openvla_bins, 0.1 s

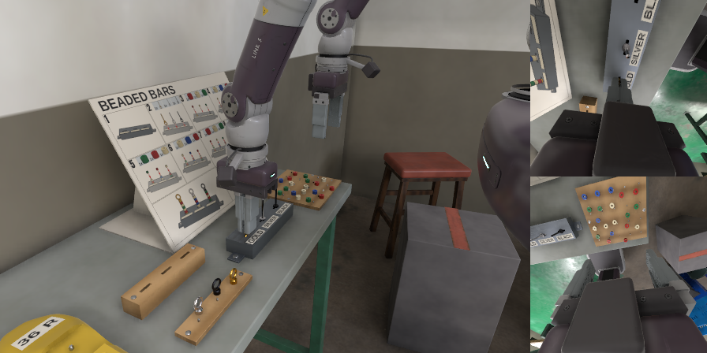R 140 -113 804, -1 91 40, 47 -35 81, 94. L -33 87 648, -2 91 41, 89 20 -41, 3. Base. Camera 389, 1 -92 -40

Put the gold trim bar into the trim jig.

128 128 128 128 128 128 255 128 129 128 128 128 128 0 128 128 128
